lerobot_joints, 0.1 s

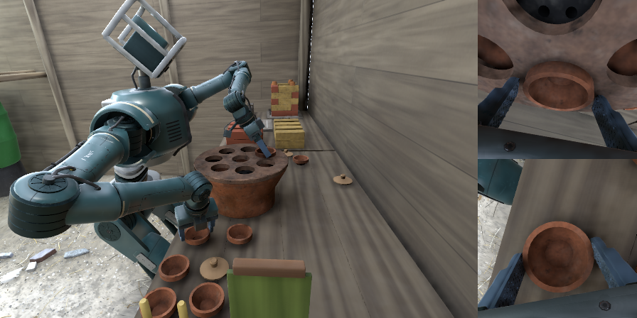R joints 75 87 -102 139 -89 65 -72, 223 -246 38, -18 33 -93, 87 49 0, 77. L joints 114 20 -105 118 78 -82 110, 430 38 196, 50 7 -87, -17 99 -1, 87. Torso joints 299. Base. Camera 429 -852 527, -10 92 -38, 99 9 -5
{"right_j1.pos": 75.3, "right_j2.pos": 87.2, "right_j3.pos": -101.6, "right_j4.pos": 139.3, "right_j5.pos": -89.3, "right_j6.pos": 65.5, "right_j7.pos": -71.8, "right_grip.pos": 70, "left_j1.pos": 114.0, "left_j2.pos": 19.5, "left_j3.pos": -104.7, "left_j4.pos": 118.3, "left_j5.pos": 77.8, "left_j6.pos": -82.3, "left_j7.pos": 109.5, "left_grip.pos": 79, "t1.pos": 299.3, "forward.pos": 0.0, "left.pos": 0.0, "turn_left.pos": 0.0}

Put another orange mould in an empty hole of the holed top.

{"right_j1.pos": 77.9, "right_j2.pos": 88.5, "right_j3.pos": -98.4, "right_j4.pos": 140.5, "right_j5.pos": -84.0, "right_j6.pos": 69.3, "right_j7.pos": -71.9, "right_grip.pos": 61, "left_j1.pos": 115.1, "left_j2.pos": 19.9, "left_j3.pos": -103.2, "left_j4.pos": 117.8, "left_j5.pos": 79.7, "left_j6.pos": -83.2, "left_j7.pos": 108.2, "left_grip.pos": 79, "t1.pos": 299.5, "forward.pos": -0.1, "left.pos": 0.0, "turn_left.pos": 0.0}
